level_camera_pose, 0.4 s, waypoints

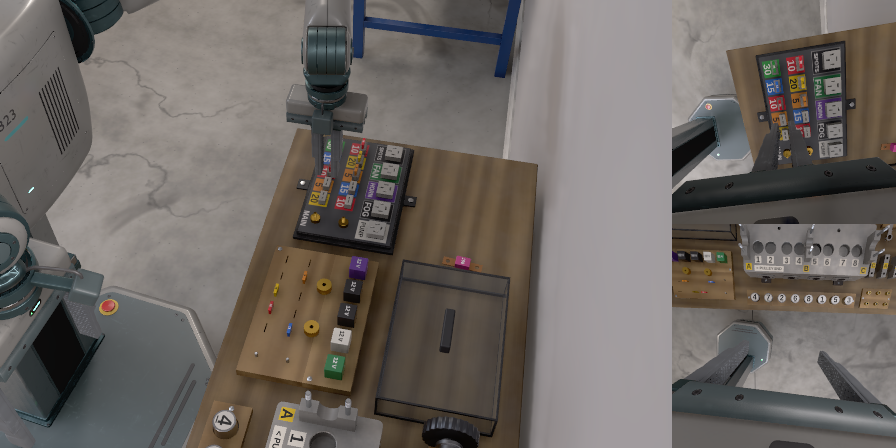R -301 768 416, 0 100 0, -32 0 -95, 128. L -13 1030 982, 0 100 0, 98 0 -21, 17. Camera 1085, 0 77 64, 100 0 0
R425692354500600500468500405128 L497757496500600500598500479017

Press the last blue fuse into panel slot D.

L489757456
